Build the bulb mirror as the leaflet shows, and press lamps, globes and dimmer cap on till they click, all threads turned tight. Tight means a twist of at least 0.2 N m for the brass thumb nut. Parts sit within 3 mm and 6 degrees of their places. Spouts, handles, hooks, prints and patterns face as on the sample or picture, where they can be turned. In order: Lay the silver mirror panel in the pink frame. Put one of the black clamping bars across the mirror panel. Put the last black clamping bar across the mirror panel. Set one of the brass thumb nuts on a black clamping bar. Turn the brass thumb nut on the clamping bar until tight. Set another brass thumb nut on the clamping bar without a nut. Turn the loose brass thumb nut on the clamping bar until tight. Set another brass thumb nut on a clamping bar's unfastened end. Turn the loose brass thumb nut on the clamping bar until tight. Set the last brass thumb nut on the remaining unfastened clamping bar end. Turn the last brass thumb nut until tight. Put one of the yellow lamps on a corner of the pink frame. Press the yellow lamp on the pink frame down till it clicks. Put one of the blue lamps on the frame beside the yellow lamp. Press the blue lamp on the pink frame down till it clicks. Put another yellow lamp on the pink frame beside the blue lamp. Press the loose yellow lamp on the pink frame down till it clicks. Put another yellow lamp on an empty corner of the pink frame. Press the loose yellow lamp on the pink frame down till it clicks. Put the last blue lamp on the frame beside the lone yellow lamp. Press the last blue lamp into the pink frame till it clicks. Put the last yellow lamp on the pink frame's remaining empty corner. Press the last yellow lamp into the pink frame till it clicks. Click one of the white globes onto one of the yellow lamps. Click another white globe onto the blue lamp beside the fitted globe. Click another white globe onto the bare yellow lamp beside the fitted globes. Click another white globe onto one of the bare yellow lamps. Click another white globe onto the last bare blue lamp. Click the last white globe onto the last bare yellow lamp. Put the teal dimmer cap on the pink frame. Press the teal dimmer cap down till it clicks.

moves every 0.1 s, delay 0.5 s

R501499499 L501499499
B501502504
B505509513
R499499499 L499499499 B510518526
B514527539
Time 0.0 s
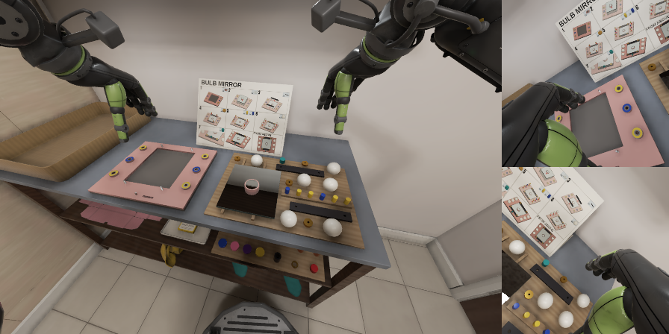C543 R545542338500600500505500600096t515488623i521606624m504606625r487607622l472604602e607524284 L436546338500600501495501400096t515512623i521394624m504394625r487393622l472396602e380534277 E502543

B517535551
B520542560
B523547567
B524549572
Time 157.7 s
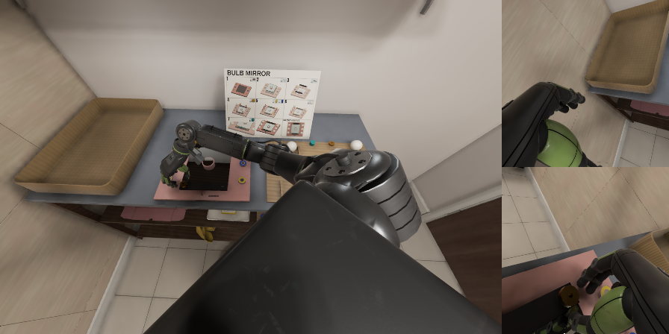C555 R432642333500600500417500444033t515523625i524571626m506571625r490540566l478540559e521603329 L378542261500600500569500428096t515512623i521394624m504394625r487393622l472396602e383530178 E456555

R494500525
R484499523
R481499513m500495499
R485499498i499496499
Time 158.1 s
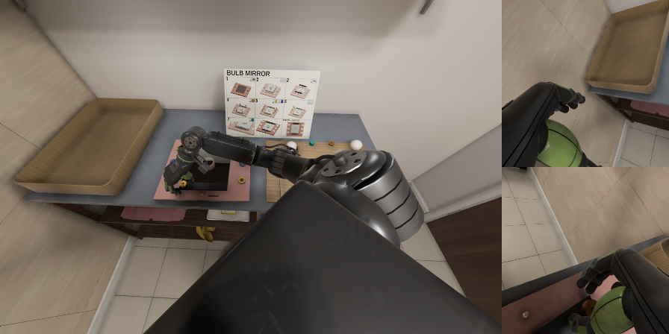C555 R438642327500600500417500444034t515522625i524571626m506571625r490540566l478540559e528606328 L378542261500600500569501428096t515512623i521394624m504394625r487393622l472396602e383530178 E456555

R495499481i500499499
R508498475
R519498478
R522499487t505505499m500501500
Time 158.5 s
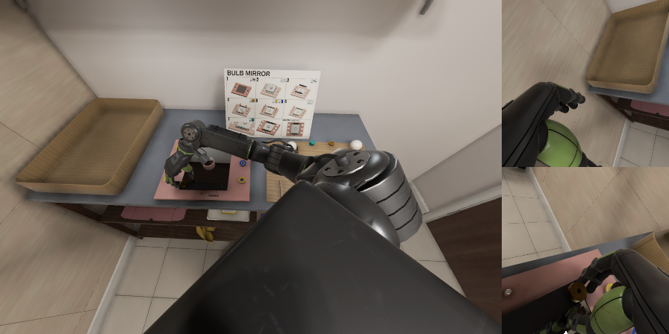C555 R435642335500600500417500444034t515523625i524572626m506571626r490540566l478540559e525603330 L378542261500600500569500428096t515512623i521394624m504394625r487393622l472396602e383530178 E456555

R518499504
R508500518
R494500525t500499500
R484499523m499496499
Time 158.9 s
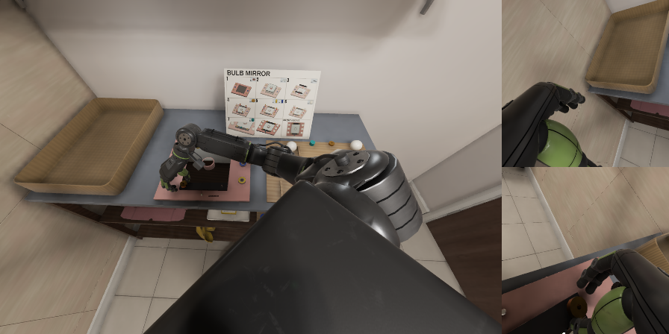C555 R434642328500600501417500444038t511518625i524570625m506570625r490540566l478540559e523604328 L378542261500600500569500428096t515512623i521394624m504394625r487393622l472396602e383530178 E456555

R480499513
R485499498
R496499482
R508498475
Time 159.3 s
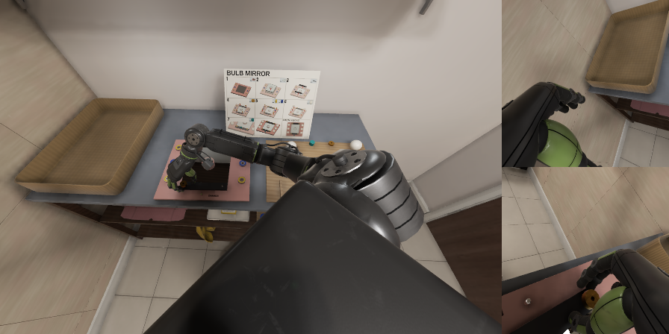C555 R439642331500600500417500444035t515524624i524570625m507576626r490540566l478540559e529605329 L378542261500600500569501428096t515512623i521394624m504394625r487393622l472396602e383530178 E456555

R518499478
R522499487t504505500
R518499504
R507499518
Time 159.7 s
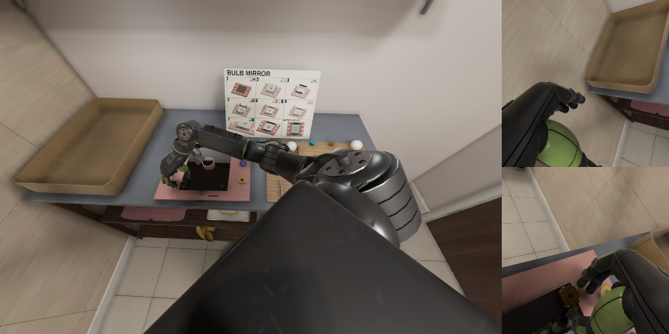C555 R432642333500600500417500444033t515523624i524571625m506570625r490540566l478540559e521603329 L378542261500600500569500428096t515512623i521394624m504394625r487393622l472396602e383530178 E456555

R494500525
R484500524
R481499513t500499500m500495499
R485499498i499496500m500499500
